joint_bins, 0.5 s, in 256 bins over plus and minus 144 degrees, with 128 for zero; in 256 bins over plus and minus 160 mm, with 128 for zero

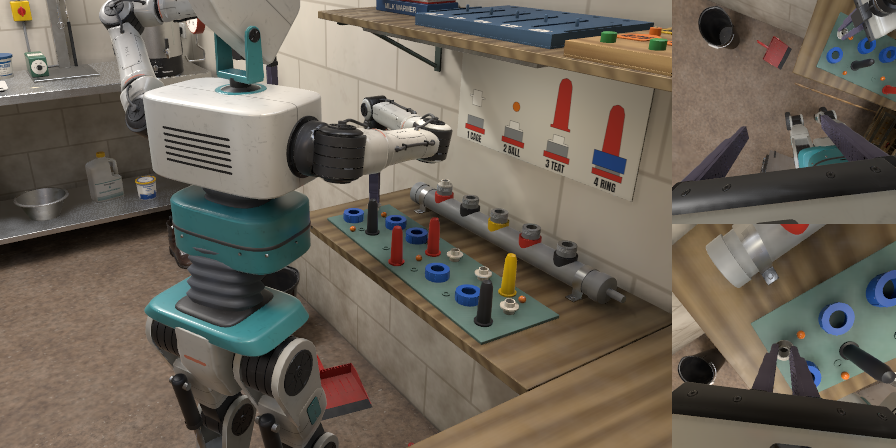R joints 80 11 -83 68 79 -91 124, 539 -45 46, 0 0 -100, -92 -38 0, 20. L joints 145 47 -109 115 -48 97 -116, 328 196 325, 0 0 -100, 0 -100 0, 128. Torso joints 390. Base. Camera -879 -827 718, 76 49 -42, 54 -84 -1

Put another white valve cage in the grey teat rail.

133 136 131 132 132 122 124 30 128 128 128 128 128 128 128 255 129 128 128 128
